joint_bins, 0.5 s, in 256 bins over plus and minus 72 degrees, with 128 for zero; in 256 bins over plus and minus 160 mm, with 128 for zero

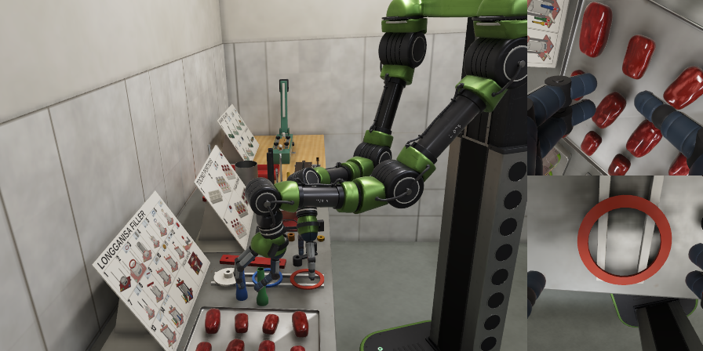R joints -29 18 82 31 -74 127, 528 86 878, 0 0 -100, -17 -99 0, 112, tips 0 -65 145, 12 64 147, -12 64 147. L joints 0 37 63 0 -111 0, 726 222 937, 48 0 -88, -88 0 -48, 29, tips 0 24 146, 12 -22 147, -12 -22 147. Torso joints 687. Base. Camera 871 1117 1567, -20 -91 -36, -97 23 -5

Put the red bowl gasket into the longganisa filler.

130 127 118 131 137 121 226 128 128 128 128 128 128 128 128 128 128 128 128 128 128 128 59 128 128 128 128 128 128 128 128 128 128 128 128 128
